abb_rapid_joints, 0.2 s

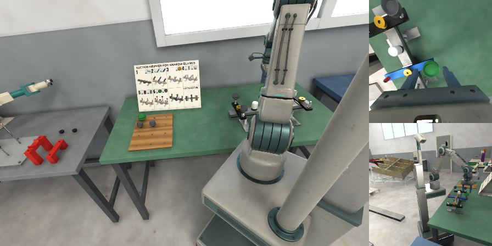R joints 69 24 1 104 -1 52 -100, 245 -455 983, 0 0 -100, 53 -85 0, 63. Torso joints 512. Base. Camera -33 451 1451, 56 -54 -63, -74 -66 -9
MoveAbsJ [68.7,24.4,1.2,103.6,-0.7,51.9,-99.6], vmax, fine, tool0;
g_MoveTo 62.8;
Set_torso [511.7];
Set_base [0.0,0.0,0.0];

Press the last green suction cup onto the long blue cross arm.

MoveAbsJ [64.8,21.2,1.7,104.5,-0.8,54.3,-94.5], vmax, fine, tool0;
Set_base [0.0,-0.2,0.0];
